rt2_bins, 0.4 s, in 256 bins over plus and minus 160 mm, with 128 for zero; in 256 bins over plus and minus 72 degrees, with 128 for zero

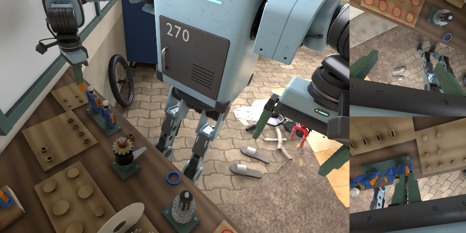R 324 -309 980, 1 0 -100, -15 -99 0, 4. L 306 380 1149, 0 0 -100, 0 -100 0, 110. Base. Camera 626 336 1427, -60 -40 -69, -62 78 8

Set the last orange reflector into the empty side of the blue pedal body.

0 115 127 116 128 128 128 255 128 128 128 128 128 128 0 128 128 128
